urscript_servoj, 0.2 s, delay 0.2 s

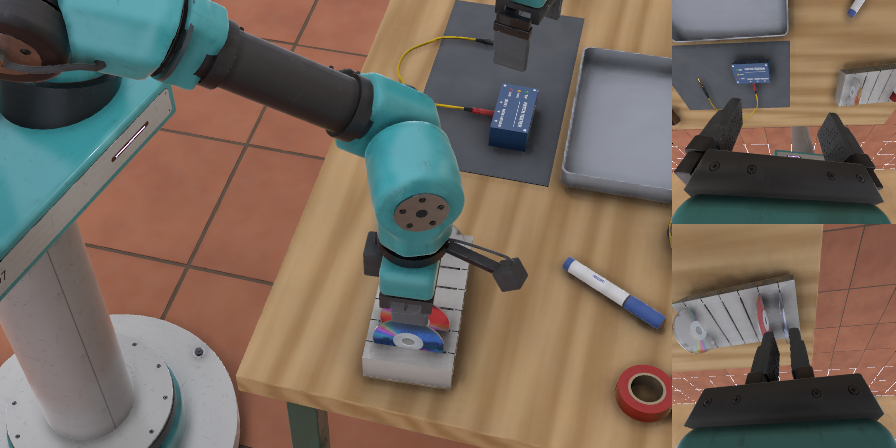R joints -21 49 86 -23 54 18, 690 -57 121, 0 0 -100, 30 -95 0, 17. L joints -7 34 86 -22 65 17, 672 280 235, 0 0 -100, 0 -100 0, 94. Camera 969 -658 1014, -34 56 -75, 88 48 -4
servoj([-0.3615, 0.8585, 1.4976, -0.4017, 0.9484, 0.3224]) # right
rq_move(210) # right
servoj([-0.1219, 0.5860, 1.4967, -0.3851, 1.1310, 0.2993]) # left
rq_move(0) # left

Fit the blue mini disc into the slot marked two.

servoj([-0.3480, 0.8860, 1.5234, -0.4215, 0.8957, 0.3387]) # right
